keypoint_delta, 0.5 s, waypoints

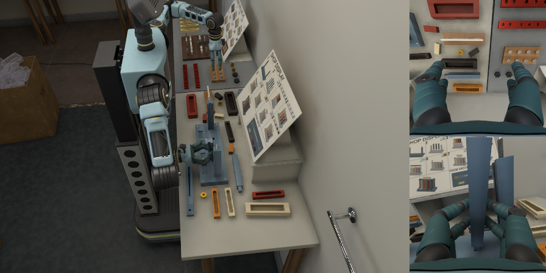R -10 1046 884, 99 -13 6, 9 17 -98, 14, tips 19 -15 129, 19 15 130, -19 15 129, -19 -16 130. L 21 938 1424, -1 100 0, -8 0 100, 112, tips 19 66 131, 19 -66 131, -19 -66 131, -19 66 131. Base. Camera 1180, -3 73 68, 100 4 0

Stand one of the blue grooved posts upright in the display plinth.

R509491514503528493501518519t500513495i500479490m500479489r500521490 L499500500501500499501499499t500500500i500500500m500500500r500500500 B500500500
